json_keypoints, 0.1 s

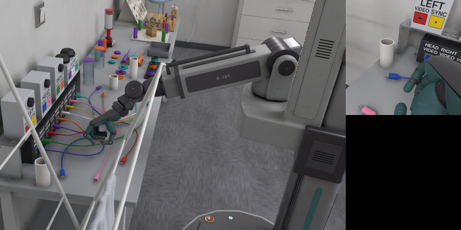R 569 315 91, -16 47 -87, 95 33 0, 5, tips 17 30 104, 18 66 105, 6 36 87, -9 31 78, -19 32 70. Base. Camera 51 1366 874, 22 -85 -48, -95 -30 10
{"arm": {"points": [588.1, 258.2, 195.1, 556.7, 311.0, 91.2, 580.8, 319.2, 91.3], "thumb": [17.5, 30.3, 104.1], "index": [18.2, 65.6, 104.8], "middle": [6.4, 35.9, 87.0], "ring": [-8.5, 31.4, 77.7], "little": [-18.5, 31.8, 70.3]}, "base": [0.0, 0.0, 0.000]}

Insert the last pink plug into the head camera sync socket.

{"arm": {"points": [585.8, 272.9, 160.7, 550.6, 322.4, 56.4, 573.9, 332.5, 56.5], "thumb": [17.5, 31.1, 103.4], "index": [18.2, 65.8, 104.9], "middle": [6.3, 36.0, 87.2], "ring": [-8.6, 31.2, 76.7], "little": [-18.1, 32.0, 70.7]}, "base": [0.0, 0.1, 0.000]}
